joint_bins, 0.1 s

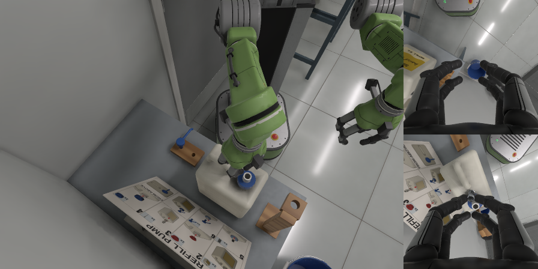R joints 0 13 59 39 121 147 0, 587 -197 1061, -1 0 -100, -52 85 0, 9, tips 19 -12 147, 18 14 147, -18 9 145, -18 -8 145. L joints -10 -10 66 59 116 152 34, 499 122 1029, 1 0 -100, 4 100 0, 32, tips 18 24 147, 18 -24 147, -18 -24 147, -18 24 147. Torso joints 831. Base. Camera 790 -267 1657, -43 -4 -90, 0 100 -4

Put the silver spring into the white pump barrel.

125 137 123 121 132 122 135 0 128 128 128 128 128 128 128 128 128 128 128 128 128 128 129 127 127 129 127 65 128 128 128 128 128 128 128 128 128 128 128 128 127 128 128 128
